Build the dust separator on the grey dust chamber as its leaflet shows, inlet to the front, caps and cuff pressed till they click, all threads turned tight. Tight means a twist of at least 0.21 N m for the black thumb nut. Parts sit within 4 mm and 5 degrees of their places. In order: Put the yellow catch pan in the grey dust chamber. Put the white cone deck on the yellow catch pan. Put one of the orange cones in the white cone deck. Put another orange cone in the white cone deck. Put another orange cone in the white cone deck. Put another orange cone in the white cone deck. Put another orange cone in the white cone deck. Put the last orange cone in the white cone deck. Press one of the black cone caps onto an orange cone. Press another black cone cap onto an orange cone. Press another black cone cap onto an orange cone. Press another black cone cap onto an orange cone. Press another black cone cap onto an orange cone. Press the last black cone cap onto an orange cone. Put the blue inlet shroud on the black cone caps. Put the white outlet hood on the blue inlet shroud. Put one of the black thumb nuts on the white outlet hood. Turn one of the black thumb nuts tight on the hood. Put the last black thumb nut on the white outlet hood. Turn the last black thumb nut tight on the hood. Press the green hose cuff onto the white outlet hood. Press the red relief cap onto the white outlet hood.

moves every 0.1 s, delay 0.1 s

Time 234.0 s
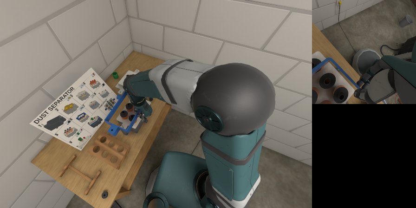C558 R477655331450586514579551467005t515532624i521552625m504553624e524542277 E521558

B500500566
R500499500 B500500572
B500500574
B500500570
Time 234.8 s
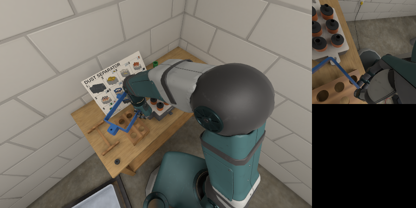C558 R476655331450586514579551467005t515532624i521552625m504552625e525542277 E521558

hold
R503499501
hold
hold
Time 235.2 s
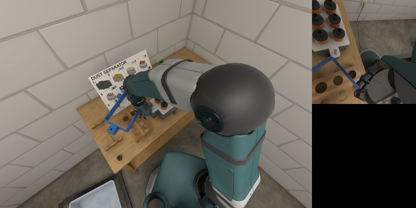C558 R477655331450586514579551467005t515532624i521552625m504552625e525541277 E521558

hold
R502491503500501501500
R505484507500502501500
R509482514500503501500
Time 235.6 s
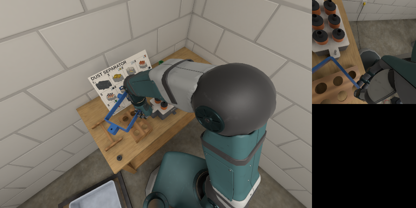C558 R477654332450586514579551466005t515532624i521552625m504552625e525541277 E521558

R512486519
R510491517500496502500
R506496511500490503500
R504498507500487503500
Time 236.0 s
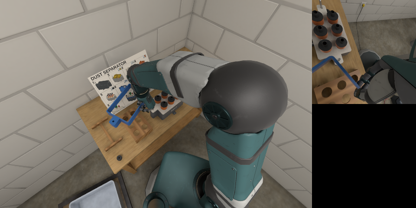C558 R481649338450585514579552466005t516532624i521553625m504552625e528541277 E521558

R504498507501486503500
R505498509501485503500
R505498509501485503500
R505499509501485503500
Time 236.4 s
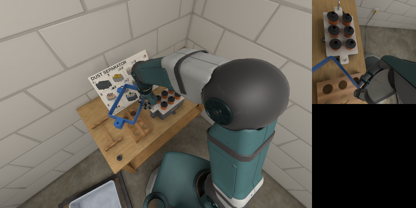C558 R482648341445584503582555482005t516532624i521553625m504552625e529541279 E521558

R505499509501486503500
R506499510501485502500
R506499510501485502500
R506499510501485502500
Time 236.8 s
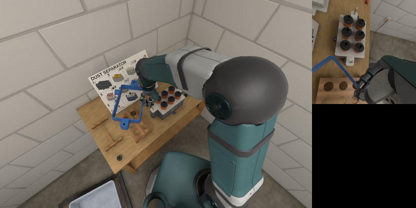C558 R484648345443582492582557501005t516532624i521553625m504552625e530541281 E521558

R506499511501486502500
R506499511501486502500
R506499511501485502500
R505499511501485502500
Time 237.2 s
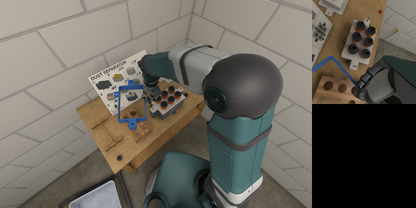C558 R486648349444581480579559518005t516532624i521553625m504552625e530542283 E521558

R506500511501485502500
R506499512501485502500
R506499512501486502500
R505500512501486502500
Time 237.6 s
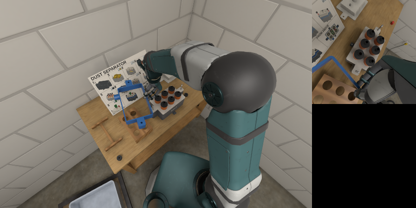C558 R488648353448580469571560536005t516532624i521553625m504552625e531544286 E521558

R505500511501485502500
R505500511501485501500
R505500512501485501500
R505500512501485501500
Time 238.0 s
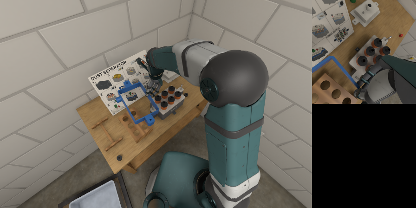C558 R491648357455580460561560551005t516533624i521552625m504552625e531546290 E521558

R505500512501485501500
R506500512501485501500
R505500511501486501500
R503500507t500514495m500497498
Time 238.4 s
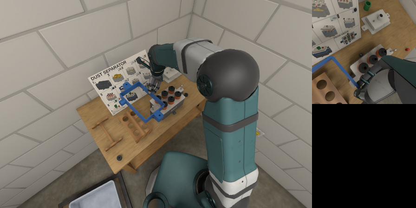C558 R493648362464580452548560564005t516533624i521552625m504552625e531548294 E521558

R501500502500497501500
hold
hold
R502499504500494500500
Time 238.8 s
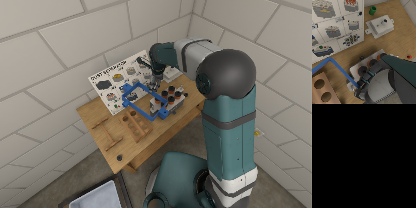C558 R494648364467580450542559568004t515533624i521552625m504552624e531549295 E521558

R504500509500488500500
R504500511501485500500
R504500510501485501500
R504500509501485501500
